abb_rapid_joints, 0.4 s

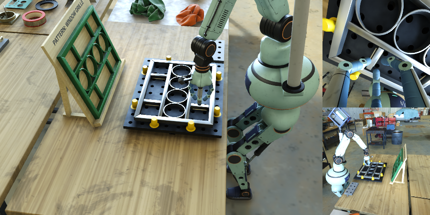R joints -42 21 122 -6 29 138, 281 285 84, -1 5 -100, -2 -100 -5, 27, tips 0 -22 147, 19 11 146, -18 11 147. Torso joints 271. Base. Camera 270 1486 1098, 11 -74 -67, -99 -14 -1
MoveAbsJ [-42.0,20.9,122.3,-5.7,29.4,137.6], vmax, fine, tool0;
g_MoveTo 27.5;
Set_thumb [0.0,-22.5,146.8];
Set_index [18.7,10.7,146.5];
Set_middle [-18.2,10.7,146.5];
Set_torso [271.4];
Set_base [0.0,0.0,0.0];

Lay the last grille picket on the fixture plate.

MoveAbsJ [-42.5,16.0,122.5,-5.8,34.3,138.0], vmax, fine, tool0;
g_MoveTo 77.3;
Set_thumb [0.0,-48.2,146.8];
Set_index [41.4,24.5,146.7];
Set_middle [-41.8,23.5,146.6];
Set_base [0.0,0.2,0.0];
